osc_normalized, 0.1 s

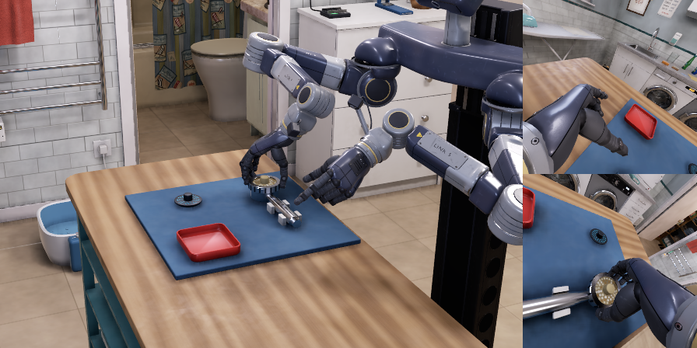R 456 -187 54, 0 0 -100, 61 -80 0, 70, tips 15 6 124, 21 91 125, 4 90 125, -12 84 122, -27 86 109. L 555 70 150, 54 -61 -57, -75 -66 0, 72, tips 15 12 123, 15 -106 124, 6 -44 74, -10 -40 66, -21 -39 60. Base. Camera 1536 1210 817, -56 -73 -39, -80 60 1

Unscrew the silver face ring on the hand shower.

[0.001, -0.001, 0.002, -0.001, 0.000, 0.075, -0.15, -0.002, 0.008, 0.000, 0.000, 0.000, 0.000, -0.001, -0.007, 0.000, 0.000, 0.000, 0.000, 0.000, 0.000, 0.000, 0.000, 0.000, 0.002, 0.000, 0.000, 0.000, -0.49, 0.000, 0.000, 0.000, 0.000, 0.000, 0.000, 0.000, 0.000, 0.000, 0.000, 0.000, 0.000, 0.000, 0.000, 0.000, 0.000, 0.000, 0.000]
